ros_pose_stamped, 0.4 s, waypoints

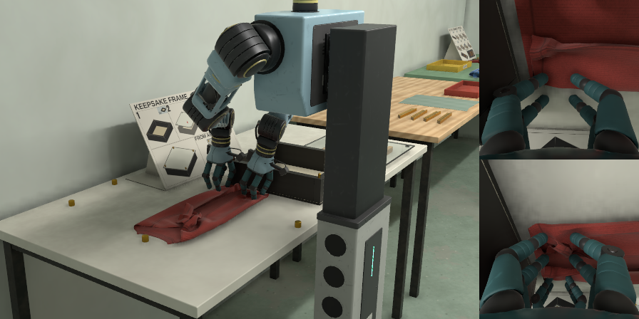R 280 -127 823, 28 0 -96, -1 100 0, 29, tips 18 -23 131, 19 23 131, -19 23 132, -19 -23 131. L 416 -127 819, 7 0 -100, 0 100 0, 30, tips 18 23 131, 19 -23 131, -19 -23 131, -19 23 131. Base. Camera -655 1277 1446, 55 -78 -30, -82 -58 0
right_pose: {position: {x: 0.2804, y: -0.1270, z: 0.8227}, orientation: {x: -0.005, y: 0.990, z: 0.000, w: 0.141}}
right_gripper: {position: 0.0295}
right_thumb: {thumb_x: 0.0184, thumb_y: -0.0230, thumb_z: 0.1309}
right_index: {index_x: 0.0186, index_y: 0.0227, index_z: 0.1308}
right_middle: {middle_x: -0.0186, middle_y: 0.0230, middle_z: 0.1315}
right_ring: {ring_x: -0.0186, ring_y: -0.0234, ring_z: 0.1311}
left_pose: {position: {x: 0.4156, y: -0.1269, z: 0.8189}, orientation: {x: -0.002, y: 0.999, z: 0.000, w: 0.036}}
left_gripper: {position: 0.0297}
left_thumb: {thumb_x: 0.0182, thumb_y: 0.0231, thumb_z: 0.1309}
left_index: {index_x: 0.0186, index_y: -0.0229, index_z: 0.1306}
left_middle: {middle_x: -0.0186, middle_y: -0.0231, middle_z: 0.1308}
left_ring: {ring_x: -0.0186, ring_y: 0.0231, ring_z: 0.1314}
base: {forward: 0.0000, left: 0.0000, turn_left: 0.000}

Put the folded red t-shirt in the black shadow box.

right_pose: {position: {x: 0.2808, y: -0.1275, z: 0.8208}, orientation: {x: -0.004, y: 0.990, z: 0.000, w: 0.142}}
right_gripper: {position: 0.0230}
right_thumb: {thumb_x: 0.0184, thumb_y: -0.0180, thumb_z: 0.1309}
right_index: {index_x: 0.0186, index_y: 0.0177, index_z: 0.1311}
right_middle: {middle_x: -0.0186, middle_y: 0.0170, middle_z: 0.1305}
right_ring: {ring_x: -0.0186, ring_y: -0.0184, ring_z: 0.1311}
left_pose: {position: {x: 0.4161, y: -0.1257, z: 0.8162}, orientation: {x: -0.002, y: 0.999, z: 0.001, w: 0.035}}
left_gripper: {position: 0.0223}
left_thumb: {thumb_x: 0.0189, thumb_y: 0.0168, thumb_z: 0.1305}
left_index: {index_x: 0.0186, index_y: -0.0179, index_z: 0.1313}
left_middle: {middle_x: -0.0186, middle_y: -0.0191, middle_z: 0.1308}
left_ring: {ring_x: -0.0186, ring_y: 0.0171, ring_z: 0.1304}
